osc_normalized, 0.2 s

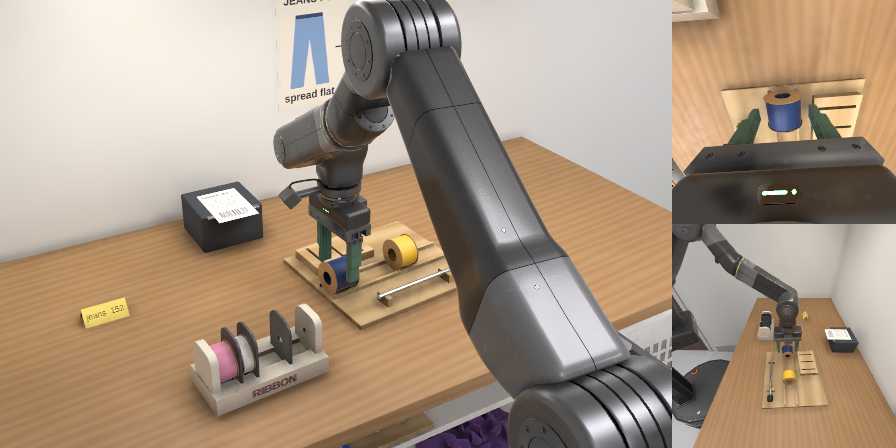R 525 -467 60, 0 0 -100, 87 -50 0, 70. Camera 60 507 737, 38 -79 -49, -90 -44 1

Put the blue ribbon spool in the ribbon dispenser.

[-0.001, -0.003, -0.072, 0.000, 0.000, 0.000, -0.27]
